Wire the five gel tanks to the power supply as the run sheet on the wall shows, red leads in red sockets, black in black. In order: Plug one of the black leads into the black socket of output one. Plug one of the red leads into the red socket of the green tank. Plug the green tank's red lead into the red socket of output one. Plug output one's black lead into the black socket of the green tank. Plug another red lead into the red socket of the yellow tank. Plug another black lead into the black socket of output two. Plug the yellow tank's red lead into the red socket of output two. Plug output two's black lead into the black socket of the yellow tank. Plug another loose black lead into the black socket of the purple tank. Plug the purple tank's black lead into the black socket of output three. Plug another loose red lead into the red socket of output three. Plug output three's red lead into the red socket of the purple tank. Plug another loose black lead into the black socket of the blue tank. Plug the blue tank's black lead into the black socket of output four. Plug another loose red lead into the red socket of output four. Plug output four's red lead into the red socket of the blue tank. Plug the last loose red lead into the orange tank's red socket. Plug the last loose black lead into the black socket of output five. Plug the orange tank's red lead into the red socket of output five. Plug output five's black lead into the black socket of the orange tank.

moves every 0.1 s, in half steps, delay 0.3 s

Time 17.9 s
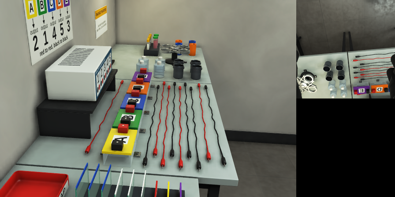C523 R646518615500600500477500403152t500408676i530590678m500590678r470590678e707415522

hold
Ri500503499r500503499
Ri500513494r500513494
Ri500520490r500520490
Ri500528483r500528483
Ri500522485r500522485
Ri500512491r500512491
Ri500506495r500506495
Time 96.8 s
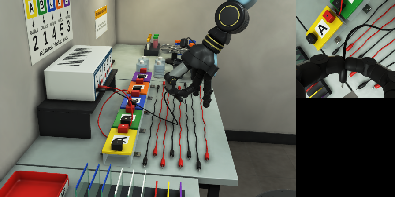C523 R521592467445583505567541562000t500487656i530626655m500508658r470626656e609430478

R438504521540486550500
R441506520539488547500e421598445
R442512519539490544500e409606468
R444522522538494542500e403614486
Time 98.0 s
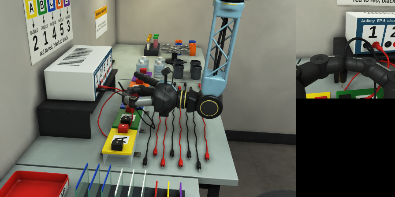C523 R483600481402499520519501598000t500487656i530626655m500508658r470626656e566485462

hold
hold
R501500498
R502502492
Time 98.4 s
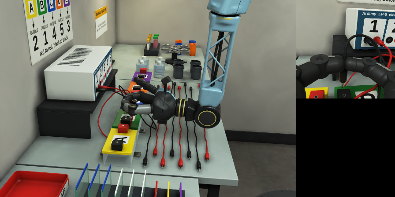C523 R483604481402497519519500598000t500487656i530626655m500508658r470626656e564491461

R502504489
R502504489
R503506495
R504508500
R505510503
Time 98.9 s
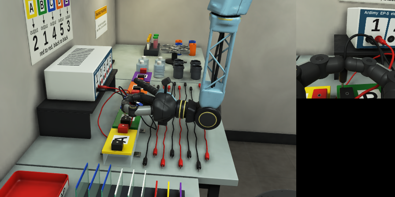C523 R483605479402497520520500598000t500487656i530626655m500508658r470626656e564492460

R505510503
R503508507
R501506510
R500504512
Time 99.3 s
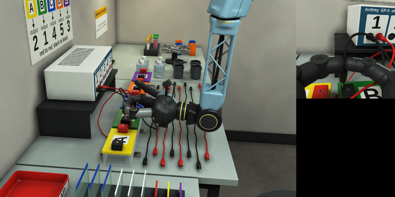C523 R484606479402497519519500598000t500487656i530626655m500508658r470626656e564493459

R500502512
R498502508
R497502505
R496504502
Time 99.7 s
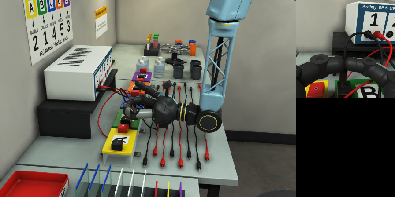C523 R484608481402497519519500598000t500487656i530626655m500508658r470626656e563495460

R496504502
R497506501
R497506501
R500506500
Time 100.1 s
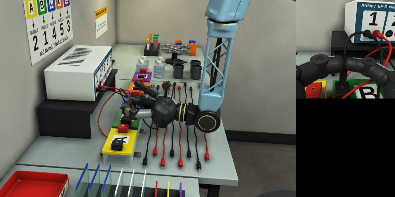C523 R483608482402497519519500598000t500487656i530626655m500508658r470626656e562495461

R505506499
R509504496e503502490
R512504496e504504489
R512504496
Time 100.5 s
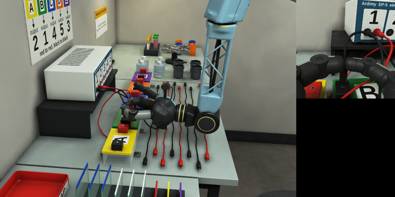C523 R483609482402497519519500598000t500487656i530626655m500508658r470626656e562496461

R509506496
R507508497
R504512498
R503514499
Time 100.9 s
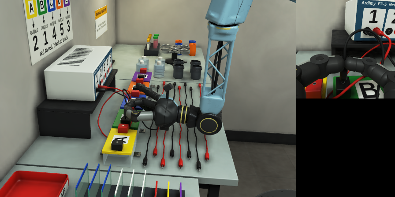C523 R485610481402496520520500598000t500487657i530626655m500508659r470626656e562497459

R503516499
R503518499
R504516498
R504516498
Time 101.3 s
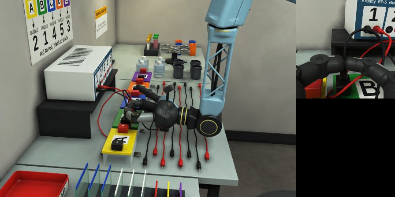C523 R485611482402496520520500598000t500487657i530626655m500508659r470626656e562499459

hold
hold
R503512499t500498501i500498501m500505501r500499501
R503508499t500494501m500510501
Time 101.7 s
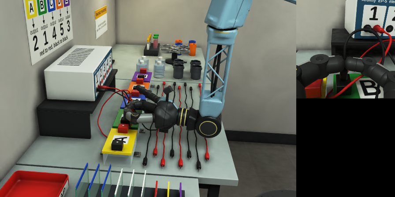C523 R484612481402496520520500598000t500487657i530626655m500508659r470626656e561500459

R503506499t500491502m500514501
R500504500t500490501m500511501
R500500500i500501500m500503500
R500494500t500499500m500499500
R503496499t500502500m500498500
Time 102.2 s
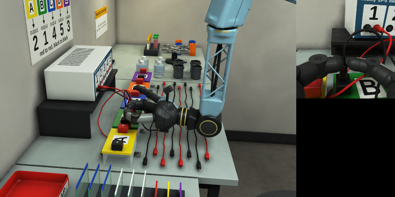C523 R485612482402497520520500598009t500483658i530624657m500516660r470625656e561499460

R503498499
R510500499
R517498499
R531492503502500497500
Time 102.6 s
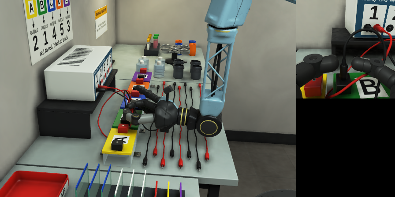C523 R485612481402497519519500598018t500478658i530625656m500519660r470625657e562499460

R545482511506500494500
R569470525509502485500e525444494
R586464540513506475500e538418495
R583464552515508467500e559404475
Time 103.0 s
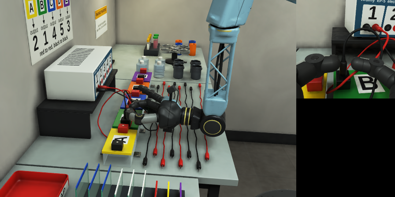C523 R490611482402498519519498598016t500479658i530625657m500518660r470625657e563495459

R570468561514512462500e571398475
R560470562511514458500e565388509
R550476565509512454500e557382544
R541478567507510453500
